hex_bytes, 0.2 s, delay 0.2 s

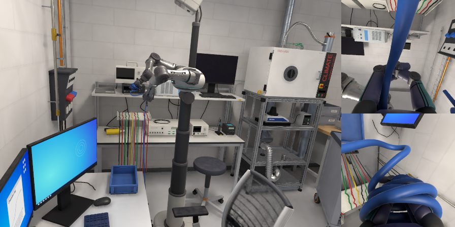R -266 300 1676, -68 73 -6, -65 -63 -43, 0, tips 0 25 77, 8 -22 84, -8 -20 85. L -165 345 1743, -19 16 97, -98 -1 -19, 0, tips 0 -14 81, 8 11 81, -8 11 82. Camera 1756, 2 26 97, 100 -8 0

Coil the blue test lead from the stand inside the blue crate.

7D18478258357AF7CBFFF80080080080080080080080080081E7D57D97528257E5FFF8007F77ED800800800800800800
